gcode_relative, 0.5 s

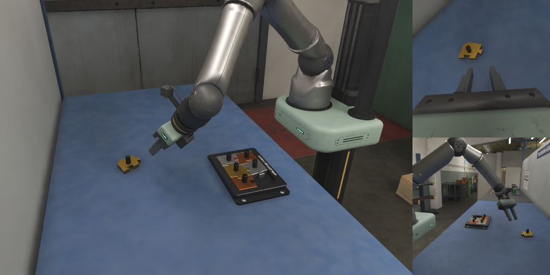R 629 182 76, 42 -52 -74, -78 -63 1, 33. Base. Camera 748 951 517, -28 -84 -47, -95 31 0

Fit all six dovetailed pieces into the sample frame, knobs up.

G91 G1 X54.3 Y-19.8 Z-11.1 A-0.1 B0.2 C1.5 S33.3
